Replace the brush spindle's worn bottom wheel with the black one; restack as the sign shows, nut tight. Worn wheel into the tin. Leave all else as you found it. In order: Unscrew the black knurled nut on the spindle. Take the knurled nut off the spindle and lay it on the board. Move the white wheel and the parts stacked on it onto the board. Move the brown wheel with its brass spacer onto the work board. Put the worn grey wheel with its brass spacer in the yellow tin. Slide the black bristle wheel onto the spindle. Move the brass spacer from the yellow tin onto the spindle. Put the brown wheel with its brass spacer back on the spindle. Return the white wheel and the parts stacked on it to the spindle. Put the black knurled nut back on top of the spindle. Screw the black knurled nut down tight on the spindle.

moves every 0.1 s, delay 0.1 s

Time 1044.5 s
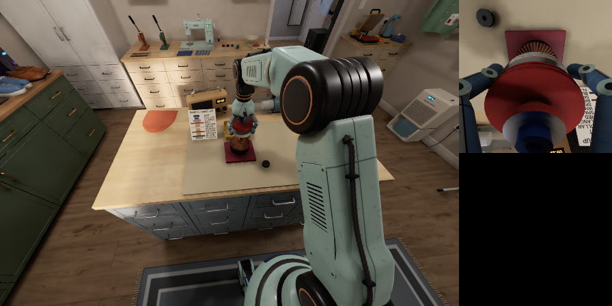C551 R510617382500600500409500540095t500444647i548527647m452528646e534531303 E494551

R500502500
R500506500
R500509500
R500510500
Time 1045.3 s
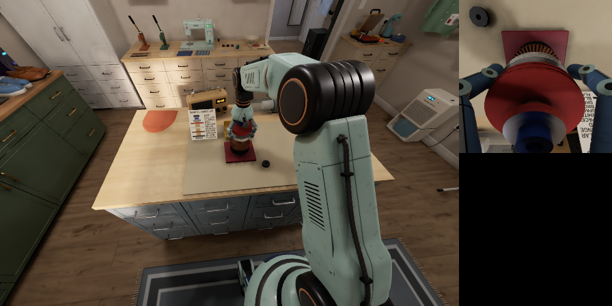C551 R510624382500600500409500540095t500444647i547527647m452528646e533533304 E494551

R500510499
R500510500
R501510500
R501508500
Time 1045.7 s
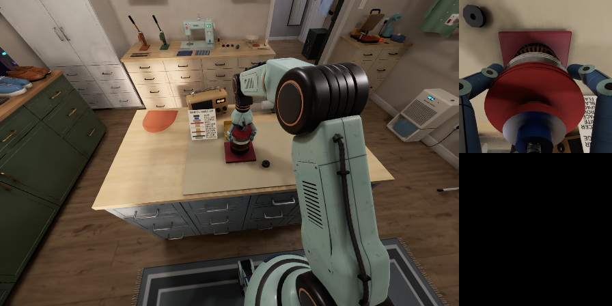C551 R510629382500600500409500540095t500444647i547527647m452528646e533534305 E494551

R500506499
hold
hold
hold
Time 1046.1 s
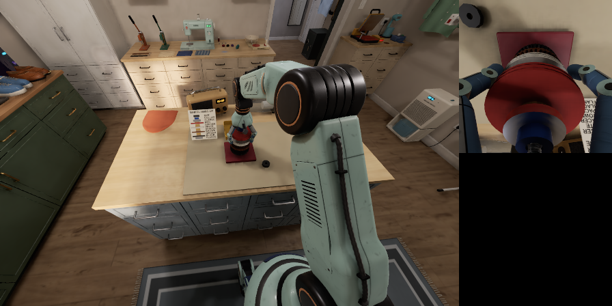C551 R510632382500600500409500540097t500443647i548528647m451528647e533535306 E494551

R500500500t500505500i492496500m508496500
Rt500499500i500500501m501500500
Rt500498500i502501500m498501500
Rt500496500i503502500m497502500
Rt500490500i509505500m491505500
hold
Rt500495500m495503500
hold
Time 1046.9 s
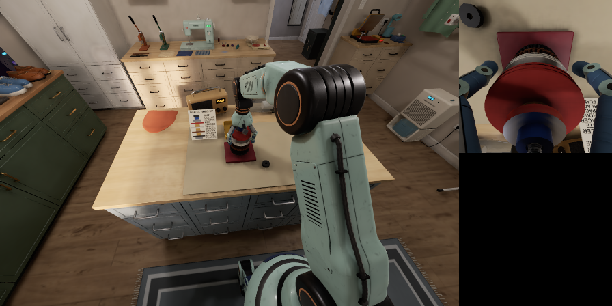C551 R510632382500600500409500540116t500434647i556533647m443533647e533535306 E494551

hold
hold
R500494500
R500483500
R500469500
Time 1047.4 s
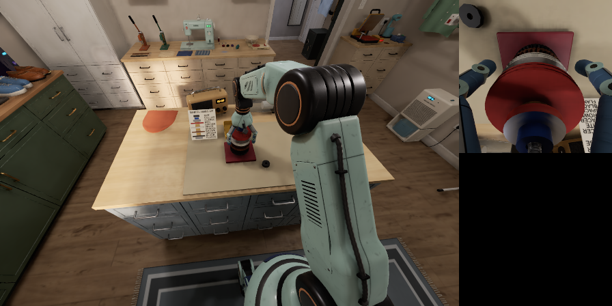C551 R510631382500600500409500540117t500434647i557533647m442533647e533535306 E494551

R500455500
R500448500
R500447500
R500454501
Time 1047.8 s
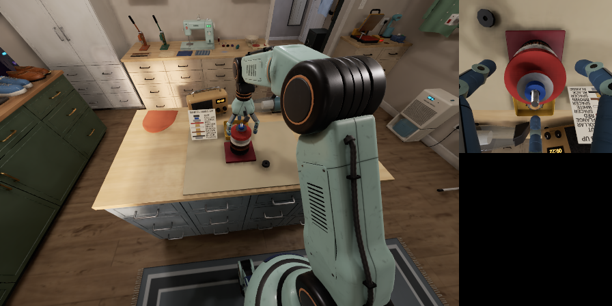C551 R510613382500600500409500540117t500434647i557533647m442533647e534530302 E494551

R500466501
R500479500
hold
hold
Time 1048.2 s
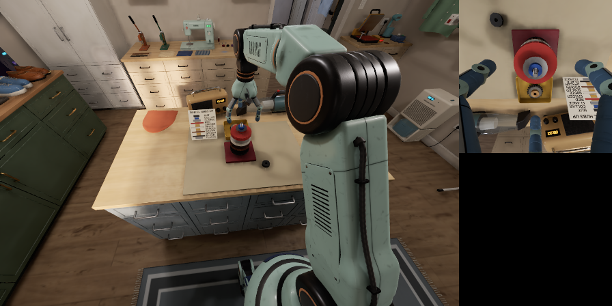C551 R510597382500600500409500540117t500434647i557533647m442533647e535528300 E494551

hold
R500500500
R505501497t500513500i491495500m510494500
R514504491
